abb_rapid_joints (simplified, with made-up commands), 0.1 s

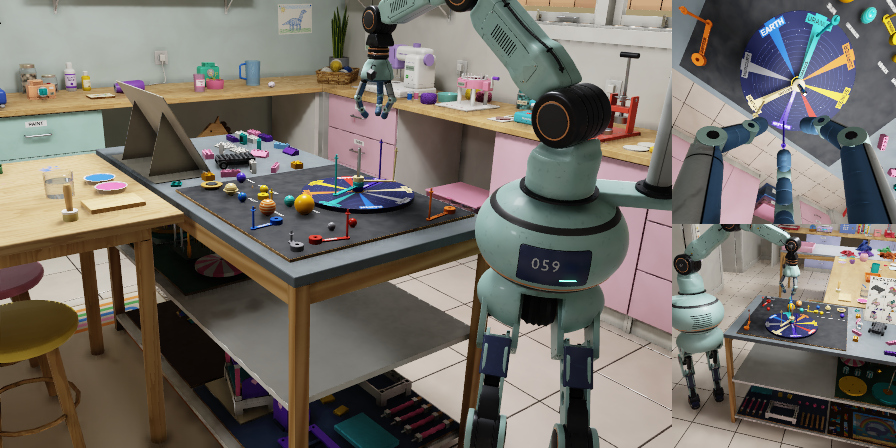R joints 131 49 68 7 70 -12, -426 -476 1014, 0 0 -100, -52 -85 0, 42, tips 0 -29 147, 25 15 147, -25 15 147. Torso joints 260. Base. Camera 1385 -169 1331, -92 -21 -34, -23 97 2
MoveAbsJ [131.1,48.6,67.7,6.8,69.7,-12.4], v10, fine, tool0;
g_MoveTo 42.4;
Set_thumb [0.0,-29.5,146.7];
Set_index [25.2,14.6,146.7];
Set_middle [-25.2,14.5,146.9];
Set_torso [260.2];
Set_base [0.0,0.0,0.0];

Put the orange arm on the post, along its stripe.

MoveAbsJ [132.3,43.2,82.0,7.1,61.0,-9.5], v600, fine, tool0;
g_MoveTo 42.5;
Set_thumb [0.0,-29.8,146.7];
Set_index [25.3,14.6,146.7];
Set_middle [-25.1,14.6,146.8];
Set_base [0.2,-0.1,0.0];
